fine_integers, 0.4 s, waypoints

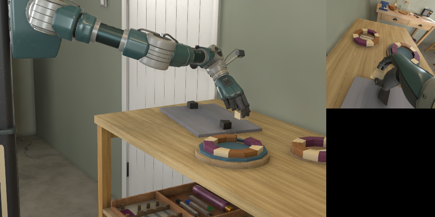R 710 -187 81, 39 0 -92, -6 -100 -3, 27, tips 15 26 124, 24 67 125, 7 68 125, -10 42 56, -22 42 51. Base. Camera -103 -1838 565, 29 92 -25, 95 -30 2
70997,-18703,8147,-30579,1056,-6254,2688,1544,2561,12383,2368,6747,12545,657,6752,12484,-995,4236,5582,-2207,4167,5071,0,0,0

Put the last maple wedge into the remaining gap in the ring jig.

66984,-27487,8445,-30009,8387,-6459,1231,1723,4315,11919,2248,5779,12309,542,5934,12224,-1044,4188,5641,-2150,4184,5126,-12,-23,3
